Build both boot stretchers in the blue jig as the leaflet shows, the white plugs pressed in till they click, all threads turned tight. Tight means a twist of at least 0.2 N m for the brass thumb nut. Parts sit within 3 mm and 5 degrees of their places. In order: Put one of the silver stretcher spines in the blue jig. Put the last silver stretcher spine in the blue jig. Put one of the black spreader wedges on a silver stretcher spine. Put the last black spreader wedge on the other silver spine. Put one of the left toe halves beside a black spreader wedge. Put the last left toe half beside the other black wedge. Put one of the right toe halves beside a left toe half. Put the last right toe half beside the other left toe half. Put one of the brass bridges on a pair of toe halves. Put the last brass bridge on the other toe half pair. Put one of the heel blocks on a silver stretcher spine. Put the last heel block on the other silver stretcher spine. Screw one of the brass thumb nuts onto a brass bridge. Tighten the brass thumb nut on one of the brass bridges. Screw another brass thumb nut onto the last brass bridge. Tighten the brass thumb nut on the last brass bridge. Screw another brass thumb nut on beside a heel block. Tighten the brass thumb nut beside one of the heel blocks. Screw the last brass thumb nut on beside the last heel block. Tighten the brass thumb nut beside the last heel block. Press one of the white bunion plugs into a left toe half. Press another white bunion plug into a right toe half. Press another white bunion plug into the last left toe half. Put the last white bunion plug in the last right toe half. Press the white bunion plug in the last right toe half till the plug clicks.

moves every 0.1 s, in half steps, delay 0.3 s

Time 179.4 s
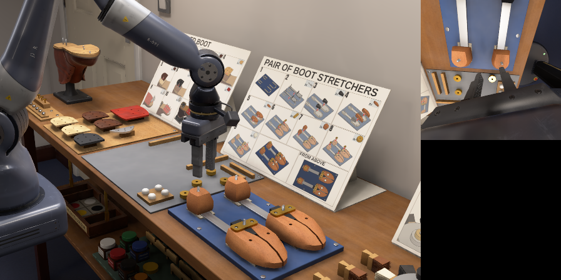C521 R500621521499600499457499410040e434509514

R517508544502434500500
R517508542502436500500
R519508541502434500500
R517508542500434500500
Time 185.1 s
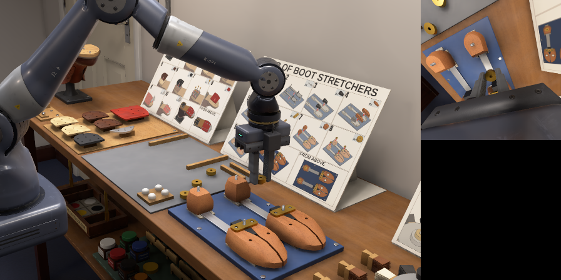C521 R532624508500600500577500564023e456525509

R523502454500452498500
R521502458500472498500
R517504467
R509504480500498500500
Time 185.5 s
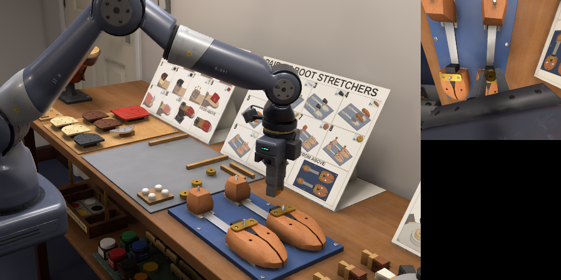C521 R537624499500600501548500588023e460530504

hold
hold
hold
hold
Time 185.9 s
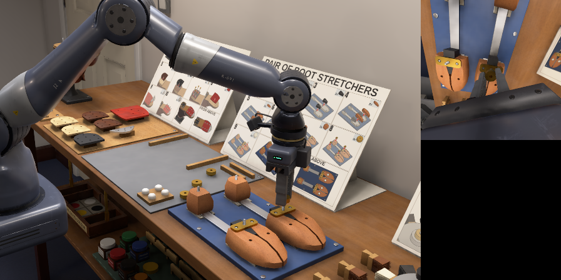C521 R540625494500600501544500590023e462533502

hold
R498496502
hold
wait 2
R500504500498500498500
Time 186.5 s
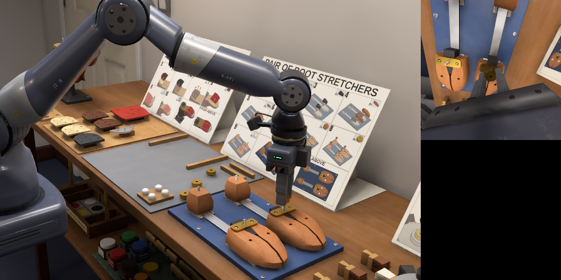C521 R540625494500600501544500590023e462533502

R500510500
R498512500500500498500
R498510500
R498510500
R498510500
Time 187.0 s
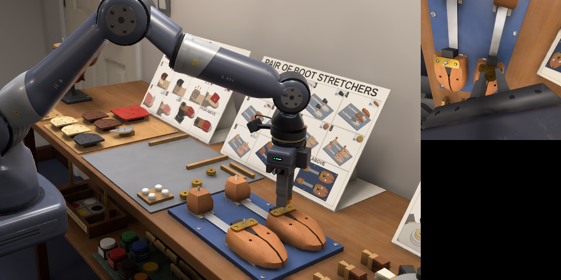C521 R540627494501600500544500590023e462533502

hold
hold
R498500500500548500500
R498500500500596500500
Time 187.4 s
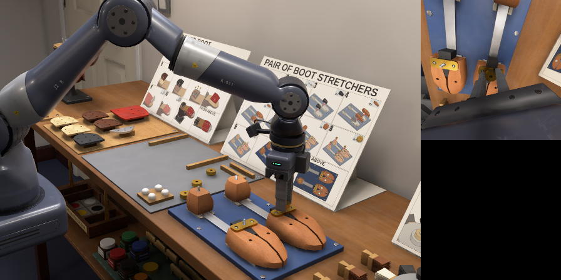C521 R540629494501600500544500590023e463533502

R498500500498616500500
R498500500500618502500
R498500500500618500500
R498500500500616500500
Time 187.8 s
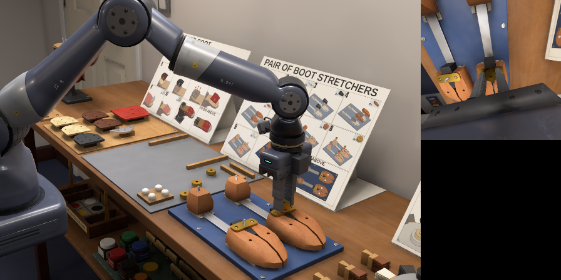C521 R540629494501600499585500552023e463533502

R498500500500618502500
R498500500500616502500
R498500500500616500500
R498500500500618500500
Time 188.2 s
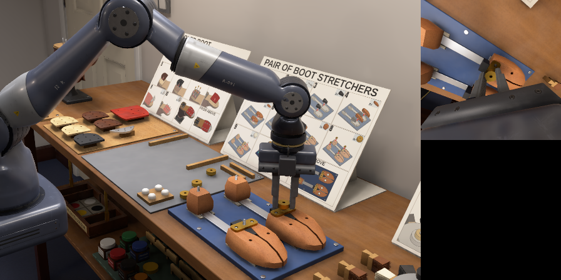C521 R540629494499600499595500467023e463534502

R498500500500618502500
R498500500500618500500
R498500500500616500500
R498500500502616500500
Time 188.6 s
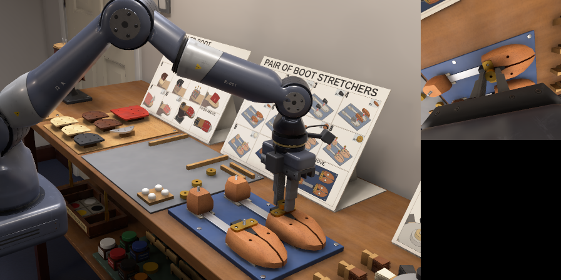C521 R540629494498600499536500407023e464535502

R498500500500616500500
R498500500500618500500
R498500502500618500500
R498500502500618500500
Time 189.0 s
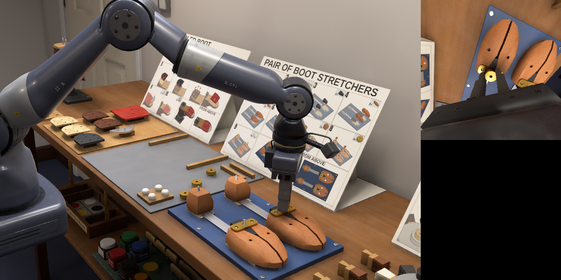C521 R540629494498600501452499412023e464535502

R498500502500616500500
R500500500500618500500
R500500500500616500500
R500500500500616498500
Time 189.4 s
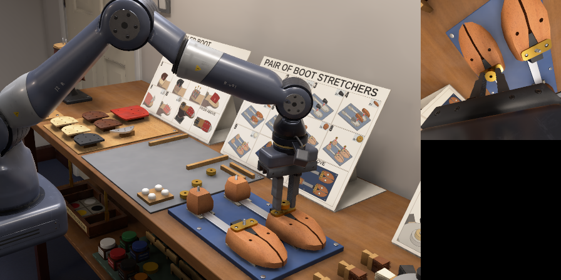C521 R540629494498600502402499481023e464535501

R500500500500618498500
R500500500500616500500
R500500500500618500500
R500500500500608500500
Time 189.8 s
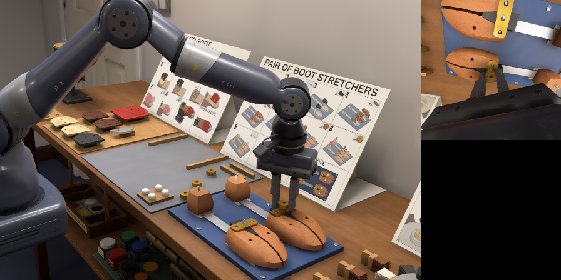C521 R540629494500600502422499562023e463534501

R500500500500570500500
hold
R500500500500504500500
hold
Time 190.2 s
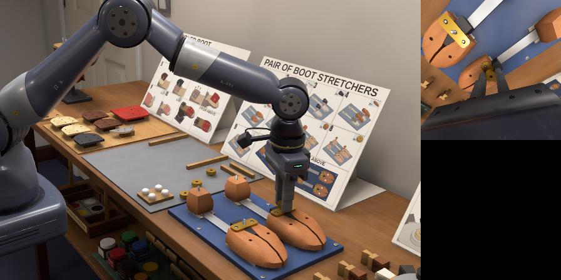C521 R540629494501600501484499599023e463534502

hold
R500500500500498500510
hold
hold
hold
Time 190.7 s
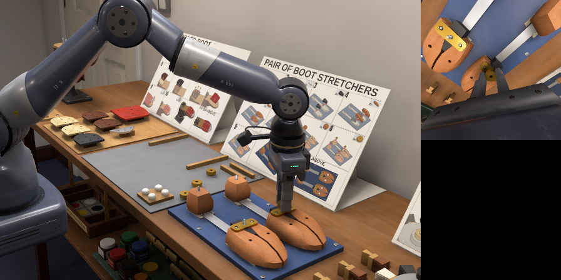C521 R540629494501600501486499599023e463534502

R498498500500492500500
R498498500500454500500
R498498500500412498500
R498498498500390498500
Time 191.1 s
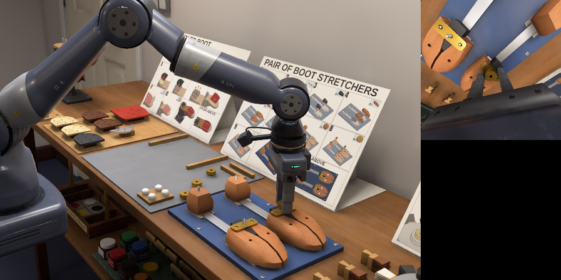C521 R540629494501600501484499599033e463534502

R498498498500386500500
R498500500500386500500
R498500502500388500500
R498498500500386500500
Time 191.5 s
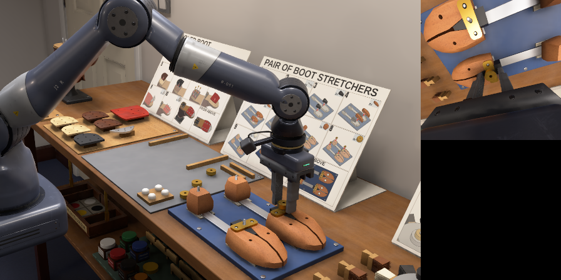C521 R540629494500600502421499561033e463534501

R498498500500384500500
R498498500500386500500
R498498500500388500500
R498498500500388500500
